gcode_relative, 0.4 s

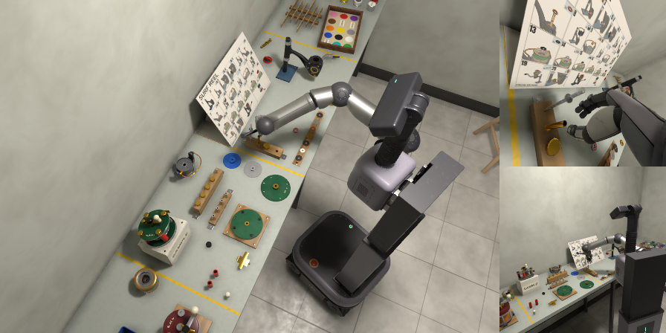R 540 101 115, -2 -4 -100, 80 -61 1, 22, tips 13 22 105, 20 57 105, 6 57 105, -8 34 55. Base. Camera -141 798 1515, 36 -34 -87, -68 -73 0

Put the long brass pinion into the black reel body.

G91 G1 X-1.3 Y3.3 Z-4.5 A0.6 B-0.5 C-0.3 S22.0
